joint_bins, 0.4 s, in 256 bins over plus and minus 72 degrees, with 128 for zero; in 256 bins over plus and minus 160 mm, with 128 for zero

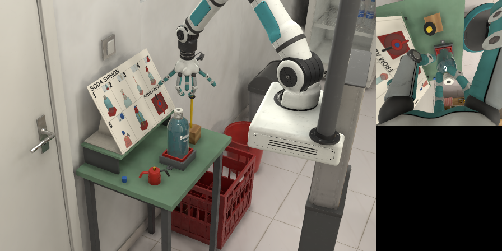R joints 27 37 104 0 39 -136, 532 -239 283, 0 1 -100, -32 95 1, 35, tips 0 -25 146, 112 -36 129, 15 21 146, -16 22 146, -110 -36 131. Torso joints 863. Camera -113 1542 1311, 28 -80 -53, -94 -35 2

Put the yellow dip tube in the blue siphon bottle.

138 137 115 128 131 120 58 128 124 130 130 128 127 130 131 129 127 129 130 127 128 127 128
